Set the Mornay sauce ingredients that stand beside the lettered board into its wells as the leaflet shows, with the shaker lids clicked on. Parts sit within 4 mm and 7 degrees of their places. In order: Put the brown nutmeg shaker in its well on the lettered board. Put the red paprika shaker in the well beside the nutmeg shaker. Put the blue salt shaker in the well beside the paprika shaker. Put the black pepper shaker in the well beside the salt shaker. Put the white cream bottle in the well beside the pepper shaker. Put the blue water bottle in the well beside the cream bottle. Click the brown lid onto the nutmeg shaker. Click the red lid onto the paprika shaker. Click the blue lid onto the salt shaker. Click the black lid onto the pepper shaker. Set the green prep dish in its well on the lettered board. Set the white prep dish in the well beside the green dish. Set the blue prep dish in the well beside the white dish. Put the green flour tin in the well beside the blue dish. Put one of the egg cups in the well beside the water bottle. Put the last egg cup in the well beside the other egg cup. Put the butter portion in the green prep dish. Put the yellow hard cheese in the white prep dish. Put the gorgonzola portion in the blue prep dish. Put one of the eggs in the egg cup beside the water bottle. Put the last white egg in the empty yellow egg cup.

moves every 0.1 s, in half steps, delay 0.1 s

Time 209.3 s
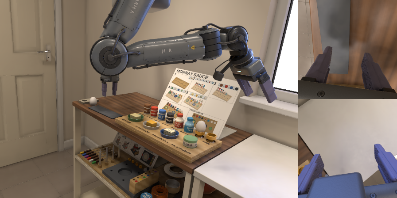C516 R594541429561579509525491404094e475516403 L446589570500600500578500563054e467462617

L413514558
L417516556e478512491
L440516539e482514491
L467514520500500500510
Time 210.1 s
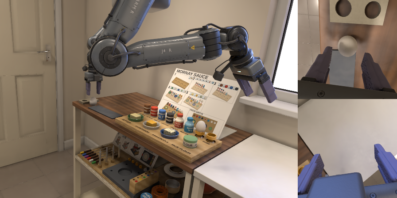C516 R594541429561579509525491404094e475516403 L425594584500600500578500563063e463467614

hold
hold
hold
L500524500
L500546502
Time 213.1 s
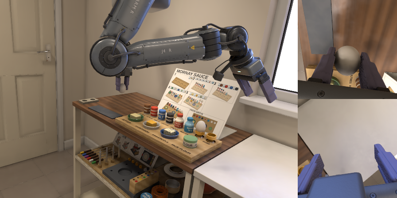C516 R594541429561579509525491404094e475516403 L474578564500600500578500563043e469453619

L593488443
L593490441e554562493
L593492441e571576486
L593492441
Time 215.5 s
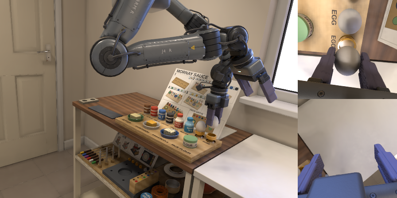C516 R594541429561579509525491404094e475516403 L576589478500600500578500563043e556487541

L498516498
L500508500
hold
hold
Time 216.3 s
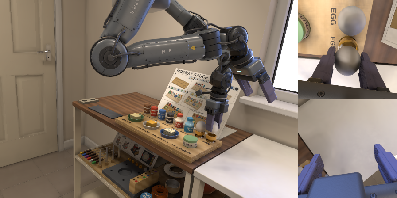C516 R594541429561579509525491404094e475516403 L577593478500600500578500563043e555489540

L500520500
L500516498
L500510500
L500504500
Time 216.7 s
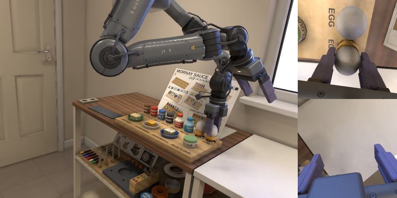C516 R594541429561579509525491404094e475516403 L576597478500600500578500563043e554490538

hold
hold
L500500500500500500511
hold
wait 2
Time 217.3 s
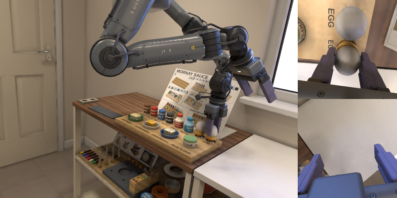C516 R594541429561579509525491404094e475516403 L577597478500600500578500563043e554490538

hold
hold
L500498500
L500486500
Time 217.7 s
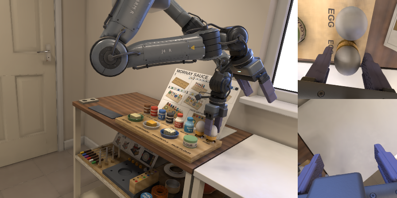C516 R594541429561579509525491404094e475516403 L576597478500600500578500563054e554490538

L500470500
L500454498
L496440496
L485430485
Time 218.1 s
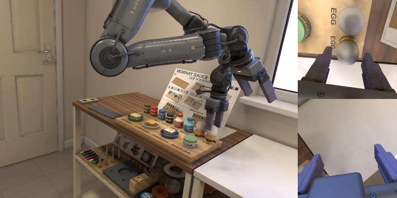C516 R594541429561579509525491404094e475516403 L576587478501600500578500563054e556487542

L473426473500500502516e518470497
L460436460e527454477
L449448449e530448459
L441466445e523458445
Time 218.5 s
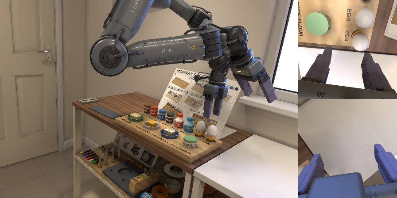C516 R594541429561579509525491404094e475516403 L568573469500600500578500563057e562478538

L441484445e511474440
L454498458e498494454
L471508472e493508472
L485514485
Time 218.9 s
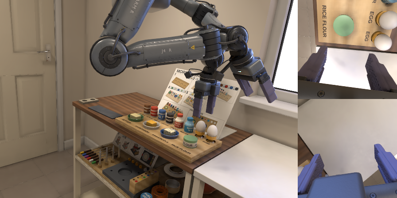C516 R594541429561579509525491404094e475516403 L558572460500600500578500563070e562476528

L494516494
L498512498
L498510500
hold
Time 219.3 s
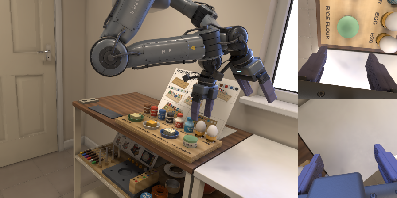C516 R594541429561579509525491404094e475516403 L557574459500600500578500563070e561477527

hold
hold
hold
hold
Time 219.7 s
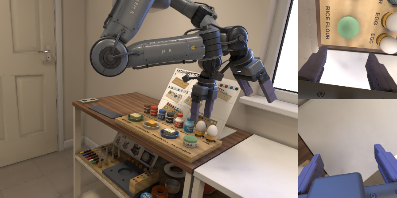C516 R594541429561579509525491404094e475516403 L557575459500600500578500563070e561478527

hold
hold
hold
hold
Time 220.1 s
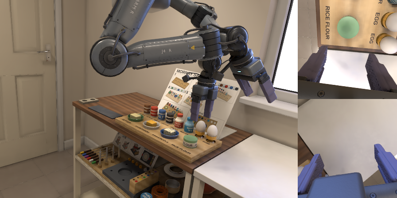C516 R594541429561579509525491404094e475516403 L557575459500600500578500563070e561477527

done
